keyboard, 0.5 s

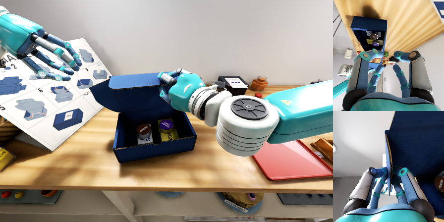R -5 140 305, -55 4 84, -59 70 -42, 1, tips 0 -7 123, 8 0 123, 0 8 124, -8 0 122. L -253 116 319, 58 79 20, -76 43 49, 36, tips 0 25 123, 24 0 123, 0 -25 123, -24 0 123. Base. Head -8 39. Camera 359, 0 63 78, 100 0 0

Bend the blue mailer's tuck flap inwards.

R> a2 f18 w12 i7 j1 x1 index -1 1 -2 ring -1 0 1
